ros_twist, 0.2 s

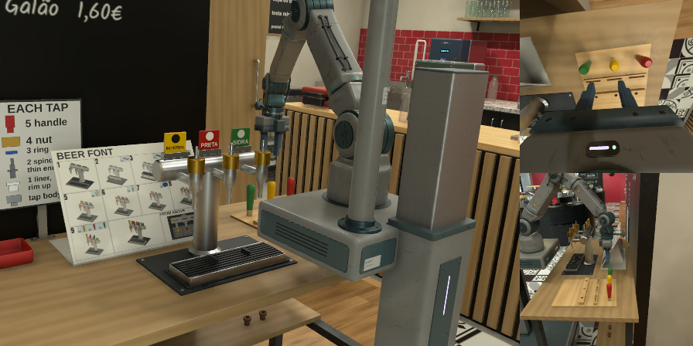R 564 -159 218, -1 2 -100, -3 -100 -2, 42. Base. Camera -740 994 581, 74 -63 -24, -64 -77 6

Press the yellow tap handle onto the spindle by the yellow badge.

twist: {linear: {x: 0.042, y: -0.070, z: -0.187}, angular: {x: -0.03, y: 0.01, z: 0.03}}
gripper: {position: 0.042}
cmd_vel: {linear: {x: 0.000, y: 0.000}, angular: {z: 0.00}}
